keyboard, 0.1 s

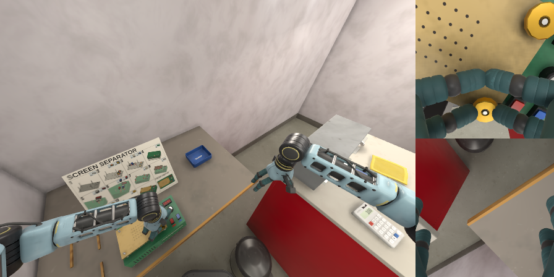R 257 521 282, 0 100 0, -100 0 0, 112, tips 19 -66 131, 19 66 131, -19 66 131, -19 -66 131. L -210 681 184, -8 100 4, 45 0 89, 0, tips 19 6 108, 19 -6 108, -19 -14 109, -19 15 109. Base. Head 0 43. Camera 776, 0 68 73, 100 0 0

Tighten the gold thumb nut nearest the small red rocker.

L> d1 w1 e2
